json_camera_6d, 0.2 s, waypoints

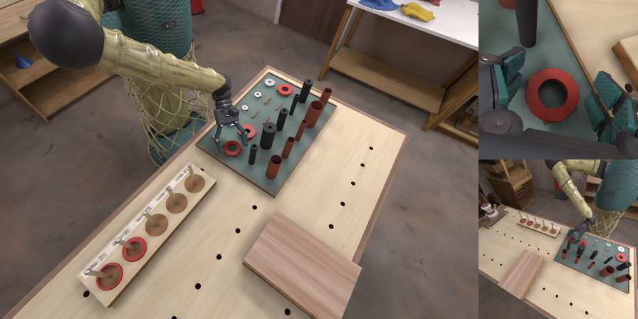R -26 -53 901, 20 95 24, -95 25 -19, 86. Base. Camera 1697, 4 -51 -86
{"arm": {"position": [-0.026, -0.053, 0.901], "rotation": [0.239, 0.186, -0.953, -0.950, 0.246, -0.190], "gripper": 0.086}, "base": [0.000, 0.000, 0.000]}

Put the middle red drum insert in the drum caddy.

{"arm": {"position": [-0.025, -0.053, 0.902], "rotation": [0.234, 0.187, -0.954, -0.951, 0.247, -0.185], "gripper": 0.031}, "base": [0.000, 0.000, -0.001]}
